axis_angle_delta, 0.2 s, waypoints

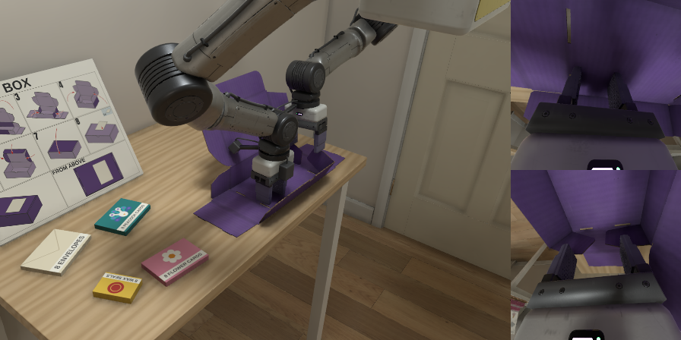R 268 -62 877, -12 1 -99, 99 -3 -12, 71. L 255 104 814, 0 0 -100, -3 -100 0, 44. Base. Camera -238 873 1408, 50 -71 -51, -80 -60 5

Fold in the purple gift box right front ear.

right position: 0.3 0.0 -1.0; rotation: -0.06 -1.00 0.00 4.4; gripper: 4.4
left position: -0.1 0.4 0.0; rotation: -0.54 0.32 0.78 0.1; gripper: 8.4
